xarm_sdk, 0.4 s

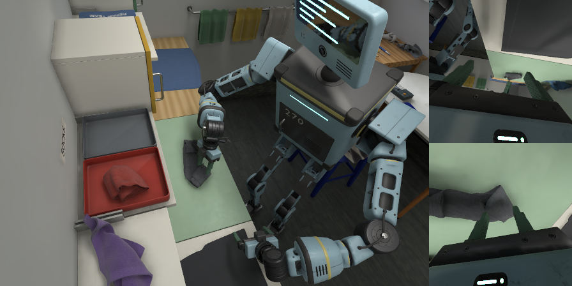R 442 -209 70, 24 8 -97, 7 99 10, 52. L 502 134 79, -36 -66 -67, 88 -48 0, 110. Base. Camera 923 271 1012, -49 -45 -75, -75 66 10
right.set_servo_cartesian([442.1, -209.3, 70.5, 174.2, 13.4, 174.6])
right.set_gripper_position(404)
left.set_servo_cartesian([501.6, 134.4, 78.9, 179.9, 48.2, 61.4])
left.set_gripper_position(850)
base.move(0.0, 0.0, 0.0)

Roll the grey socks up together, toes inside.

right.set_servo_cartesian([443.4, -197.4, 70.9, 184.1, 12.0, 175.4])
base.move(0.1, 0.0, 0.0)
